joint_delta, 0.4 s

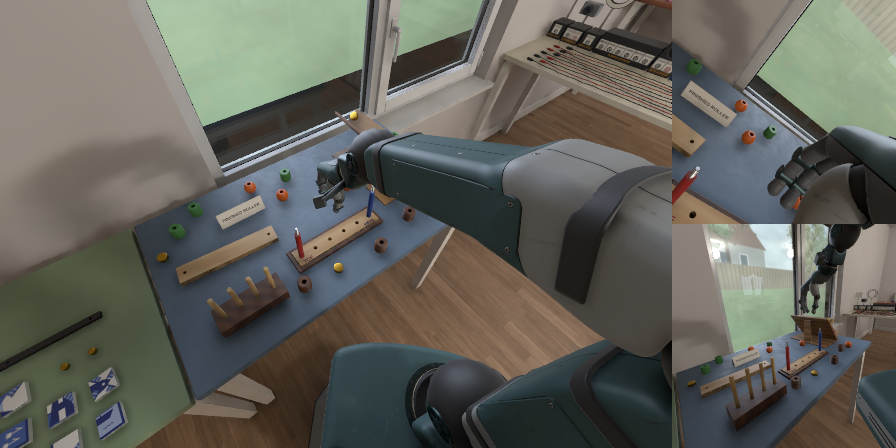R joints -33 -9 128 23 0, 407 245 1063, 0 0 -100, 84 55 0, 25, tips 15 27 124, 24 67 125, 6 66 125. Torso joints 588. Base. Camera 12 183 1530, 58 8 -81, 13 -99 0

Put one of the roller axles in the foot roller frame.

R500500500500501499t500500500i500500500m500500500 B500500558
